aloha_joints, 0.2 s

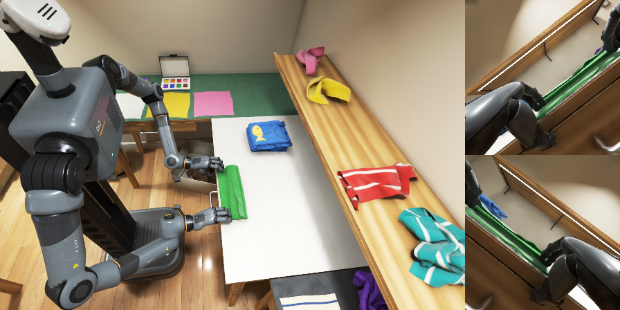R joints -7 44 -48 91 -95 -42 136, 471 -169 799, 70 7 -71, 71 6 70, 56, tips 16 10 124, 27 82 125, 6 83 124, -16 83 121. L joints 24 42 -90 90 -66 -69 130, 470 73 798, 69 -8 -72, -71 8 -70, 55, tips 17 -11 123, 27 -83 124, 6 -83 125, -16 -83 121. Torso joints 723. Base. Camera 413 -574 1721, 13 63 -77, 99 -14 5
[0.419, 0.738, -1.569, 1.563, -1.144, -1.209, 2.267, 0.58, 0.017, -0.011, 0.123, 0.027, -0.083, 0.124, 0.006, -0.083, 0.125, -0.016, -0.083, 0.121, -0.127, 0.771, -0.840, 1.592, -1.656, -0.726, 2.377, 0.58, 0.016, 0.010, 0.124, 0.027, 0.082, 0.125, 0.006, 0.083, 0.124, -0.016, 0.083, 0.121, 0.723, 0.000, 0.000, 0.000]

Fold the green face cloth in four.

[0.418, 0.744, -1.565, 1.574, -1.111, -1.185, 2.245, 0.58, 0.017, -0.011, 0.123, 0.027, -0.082, 0.124, 0.006, -0.082, 0.125, -0.016, -0.083, 0.121, -0.134, 0.765, -0.831, 1.599, -1.615, -0.695, 2.330, 0.58, 0.016, 0.010, 0.124, 0.027, 0.083, 0.125, 0.006, 0.083, 0.124, -0.016, 0.084, 0.121, 0.723, 0.000, 0.000, 0.000]
